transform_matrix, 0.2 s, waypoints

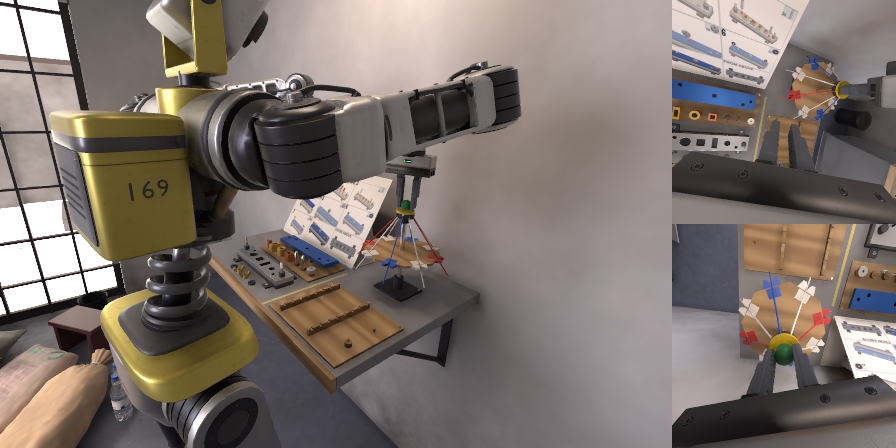R 514 -88 242, 0 0 -100, -20 98 0, 25. L 445 114 318, 21 -34 -92, -17 -94 31, 14. Base. Camera -196 -496 454, 70 64 -32, 68 -73 3
right matrix: -0.980 -0.199 0.000 0.514 -0.199 0.980 0.000 -0.088 0.000 0.000 -1.000 0.242; gripper: 0.025
left matrix: 0.962 -0.170 0.213 0.445 -0.090 -0.935 -0.342 0.114 0.257 0.310 -0.915 0.318; gripper: 0.014
base: 0.000 0.000 0.000

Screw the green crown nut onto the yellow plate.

right matrix: -0.723 0.691 0.001 0.514 0.691 0.723 0.001 -0.089 0.000 0.001 -1.000 0.239; gripper: 0.000
left matrix: 0.963 -0.170 0.211 0.445 -0.090 -0.935 -0.342 0.113 0.256 0.310 -0.916 0.318
base: -0.001 0.000 0.000
